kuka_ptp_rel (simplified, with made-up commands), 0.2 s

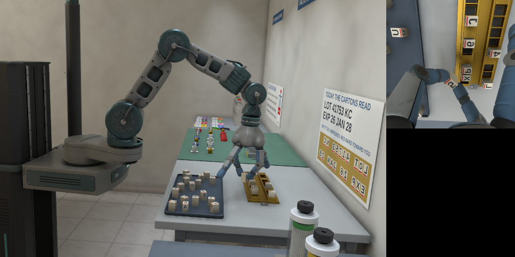R joints 19 -32 24 100 2 57 51, 597 28 80, -3 -3 -100, 77 -63 0, 17, tips 0 -17 157, 118 0 143, 0 19 158, -121 0 141. Torso joints 588. Base. Camera 570 -1082 437, -13 97 -19, 99 14 5

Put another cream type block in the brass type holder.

PTP_REL {A1 -3.55, A2 -0.22, A3 6.66, A4 -10.01, A5 1.46, A6 2.88, A7 -14.85}
GRIP(1.8)
